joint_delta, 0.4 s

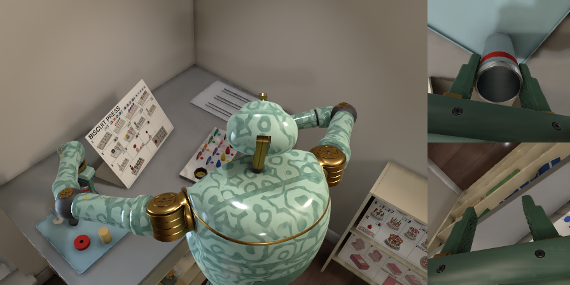R joints 83 53 -104 121 97 -88 94, 366 -225 105, 1 0 -100, -6 100 0, 58. L joints 69 56 -78 62 109 -91 -7, 508 481 91, 0 0 -100, 65 76 0, 46. Torso joints 419. Base. Camera -416 314 1215, 63 -26 -73, -37 -93 2

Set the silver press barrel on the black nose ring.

L571539511566558384575493 B500500500
